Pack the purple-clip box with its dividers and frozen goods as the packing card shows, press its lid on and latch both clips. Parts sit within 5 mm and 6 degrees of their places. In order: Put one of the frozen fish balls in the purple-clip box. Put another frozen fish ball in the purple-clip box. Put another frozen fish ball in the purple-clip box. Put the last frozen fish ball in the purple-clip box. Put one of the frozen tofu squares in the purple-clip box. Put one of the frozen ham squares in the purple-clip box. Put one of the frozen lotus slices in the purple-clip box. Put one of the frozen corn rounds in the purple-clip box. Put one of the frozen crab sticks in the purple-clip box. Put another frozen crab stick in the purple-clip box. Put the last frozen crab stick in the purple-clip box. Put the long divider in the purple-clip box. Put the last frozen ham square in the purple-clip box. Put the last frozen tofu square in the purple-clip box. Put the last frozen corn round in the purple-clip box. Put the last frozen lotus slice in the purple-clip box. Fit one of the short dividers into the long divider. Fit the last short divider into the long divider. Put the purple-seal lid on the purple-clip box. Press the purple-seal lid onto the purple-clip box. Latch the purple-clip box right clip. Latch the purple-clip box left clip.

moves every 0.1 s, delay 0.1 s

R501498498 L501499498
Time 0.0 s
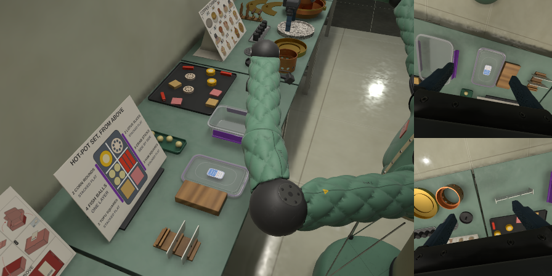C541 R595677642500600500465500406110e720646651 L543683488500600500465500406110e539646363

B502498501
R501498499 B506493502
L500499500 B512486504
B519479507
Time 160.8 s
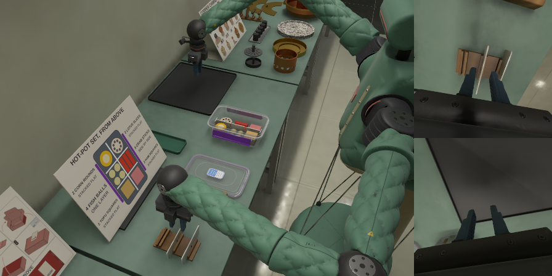C541 R489725616500600500538500592030e596630674 L477738414500600500592500462027e580675340

hold
R502498501
hold
hold
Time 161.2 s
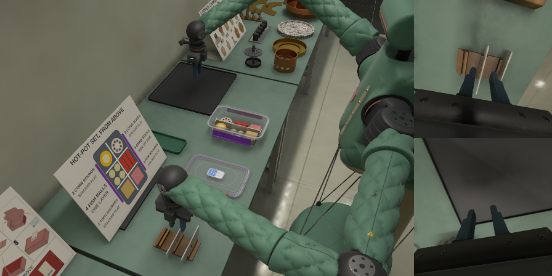C541 R489725616500600500539500592030e596631674 L477738414500600500592500462027e580675340

hold
hold
hold
L502506501
L502513501
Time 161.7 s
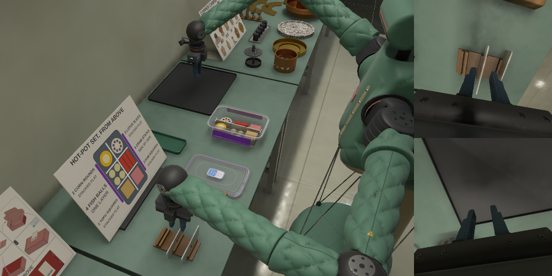C541 R489725616500600500539500592030e596631674 L477738414500600500592500462027e580675340

L501515501
L501513501
L502511500
L502510500
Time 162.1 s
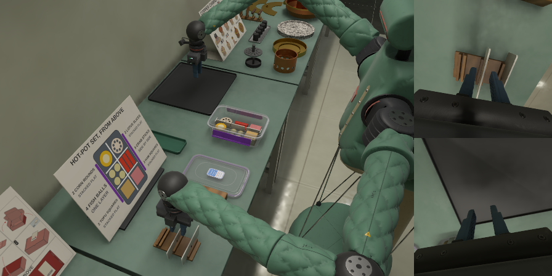C541 R489725616500600500539500592030e596631674 L477745415500600500592500462027e579677340

L501505500
L501501501
hold
hold
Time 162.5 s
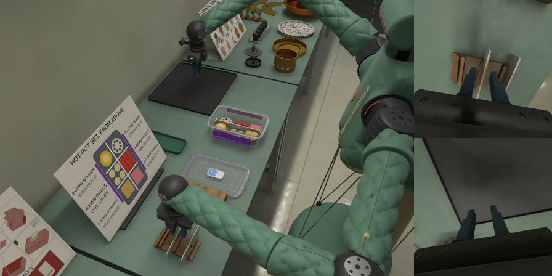C541 R489725616500600500539500592030e596631674 L477748414500600500592500462027e579677340

L501497500500500501473
hold
hold
hold
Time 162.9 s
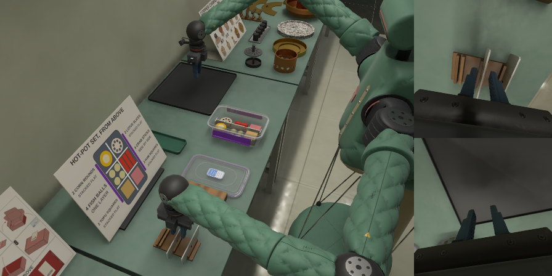C541 R489725616500600500539500592030e596631674 L477748414500600500592500462013e580677340

hold
hold
L501497501
L501491501
L501483501
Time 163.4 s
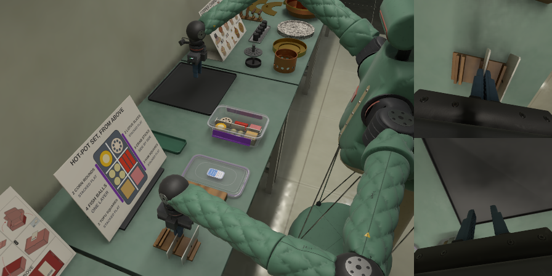C541 R489725616500600500539500592030e596631674 L477748414500600500592500462002e580677340

L502477501
L502472502
L503462506
L505455513
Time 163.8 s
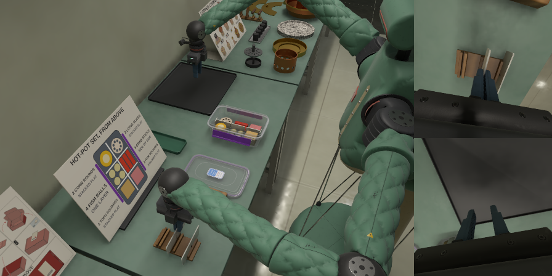C541 R489725616500600500539500592030e596631674 L477739415499600500592501462002e580676340

L511465528e485489509
L516480543
L518491550
L519496552500500499500
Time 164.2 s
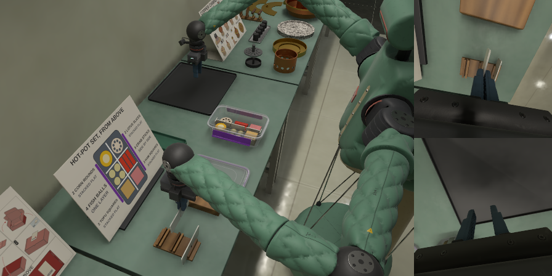C541 R489725616500600500539500592030e596631674 L481725426499600500592501462002e577673342

L519498551
L519498551e471492520
L519497552e469490523
L519496553e467491526
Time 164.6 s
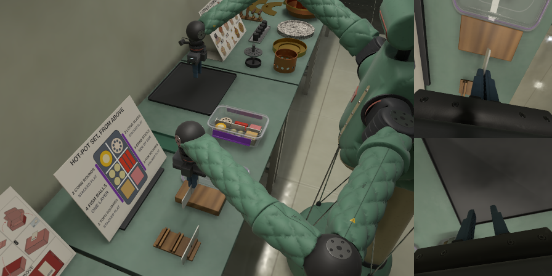C541 R489725616500600500539500592030e596631674 L489725448500600500592500462002e567670348

L519497551e468493526
L519497551e468493527
L519497551e467493530
L520497553e465494534
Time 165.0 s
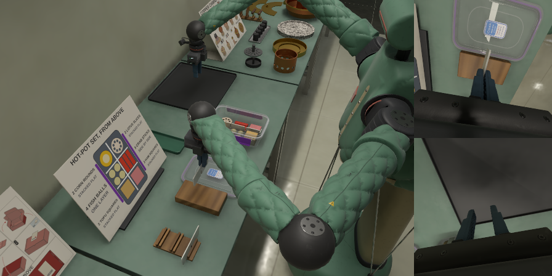C541 R489725616500600500539500592030e596631674 L497724471500600500592500462002e555666358

L519497552e466492536
L519497552
L519497551
L520498552
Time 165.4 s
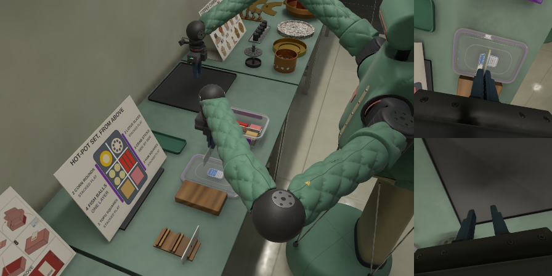C541 R489725616500600500539500592030e596631674 L505723494500600500592500462002e541662373

L519497553e468493547
L518497551e471492547
L519497552e472494549
L519497550e475495550
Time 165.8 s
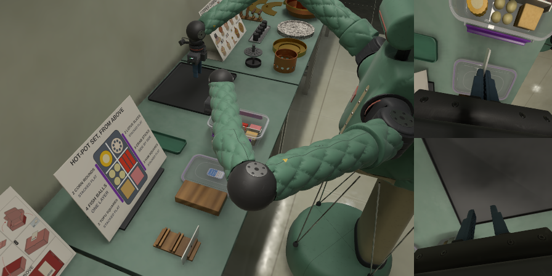C541 R489725616500600500539500592030e596630674 L513723517500600500592500462002e528658392

L519497550
L519497551
L519498551
L518499547e484499552
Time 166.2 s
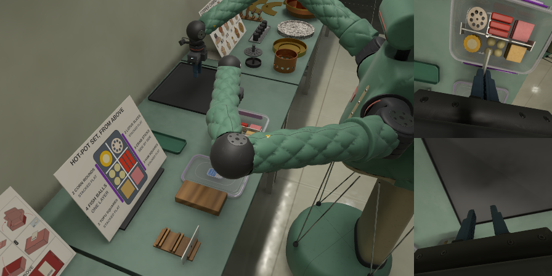C541 R489725616500600500539500592030e596630674 L522722539500600500592500462002e519656414

L514505536
L508510521
L504508508
L502502501
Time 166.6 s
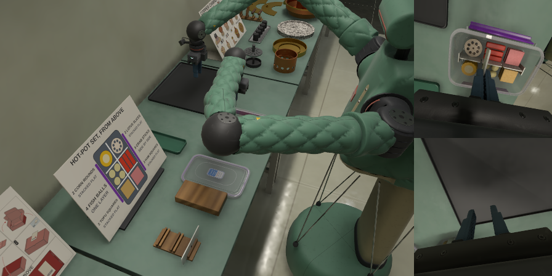C541 R489726617500600500539500592030e596630674 L527725556500600500592500462002e514655431

hold
hold
hold
hold
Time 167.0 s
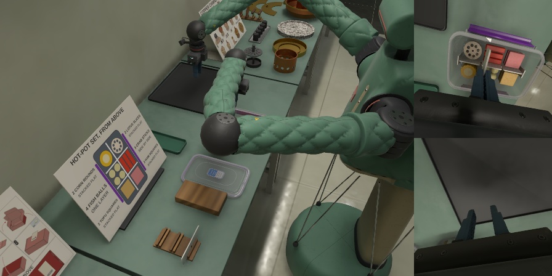C541 R489725616500600500539500592030e596630674 L528726556500600500592500462002e514656432

L500499498
L500499497
hold
hold
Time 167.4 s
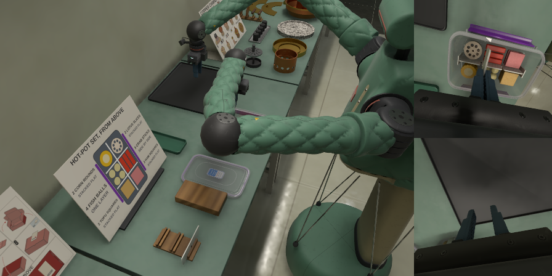C541 R489725617500600500539500592030e596630674 L528726556500600500592500462002e514656431

hold
L501512499500500502500
L500525500501500503500
L500528500501500503500
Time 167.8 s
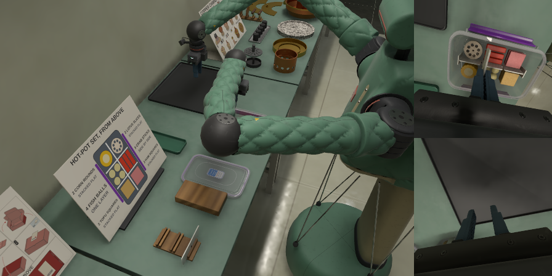C541 R489725617500600500539500592030e596630674 L528728556499600500592501462002e513657432

L501525499
L501519498e498511503
L501515498
L501513499
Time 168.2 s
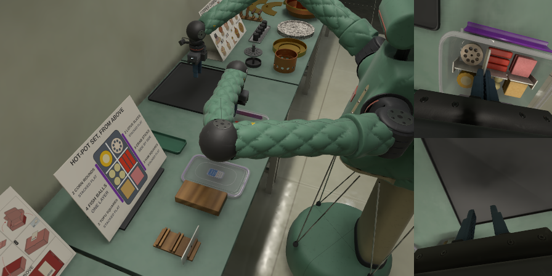C541 R489726617500600500539500592030e596630674 L527740556497600501592503462002e512662433

L501514500500500499500
L500515499500500498500
L500514499499500497500
L501509498
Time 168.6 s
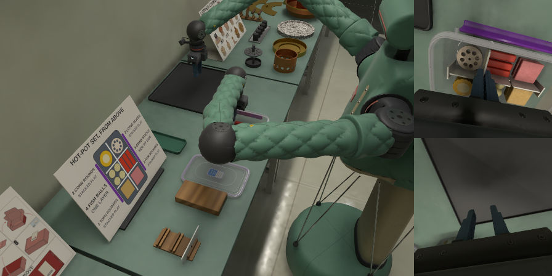C541 R489725617500600500539500592030e596630674 L527746556498600501592502462002e512666433

L501502499500499500510
L501498499500499500507
L501498499500500500500
hold
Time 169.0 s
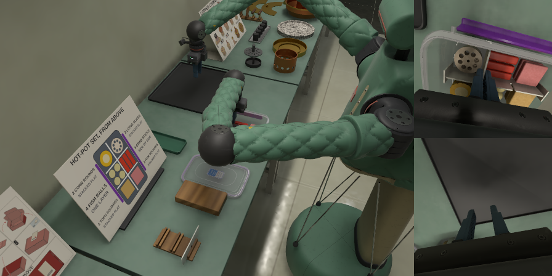C541 R489725617500600500539500592030e596630674 L527749556500600500593500462012e512668434

hold
hold
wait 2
L501486499
L500473498
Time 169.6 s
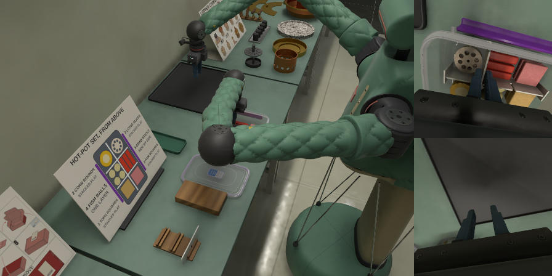C541 R489725617500600500539500592030e596630674 L527749556500600500593500462008e512668434

L499460495
L498454489500500500520e505480487
L494464472e509484471
L491481456e513495456
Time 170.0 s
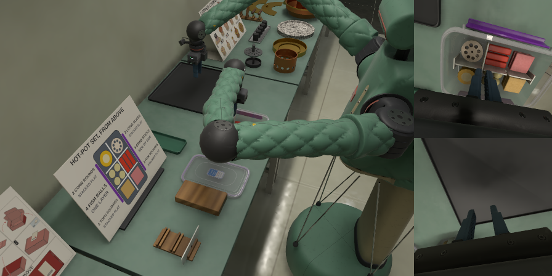C541 R489725617500600500539500592030e596630674 L526734554500600500593500462008e513660430

L488493446e516505448
L487499446e518507448
L487501446e520509450
L488501447e522509451
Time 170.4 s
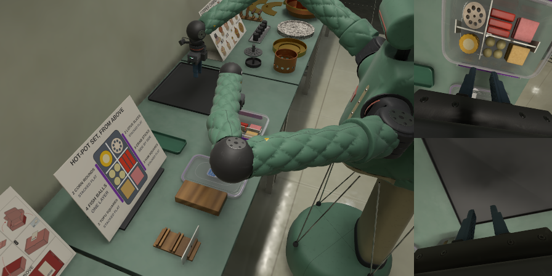C541 R489725616500600500539500592030e596630674 L521729533500600500593500462028e521659407

L487501446500500500500e525510451
L488501447e526510456
L487501447e528510456
L487500448e528511461
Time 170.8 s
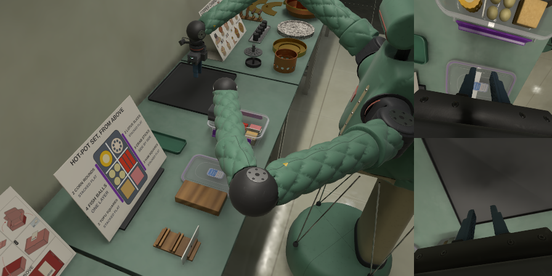C541 R489725616500600500539500592030e596630674 L515730509500600501593500462028e533662384

L487501446e530511462
L488501448e530510465
L488500448e531510467
L487500448e530510471
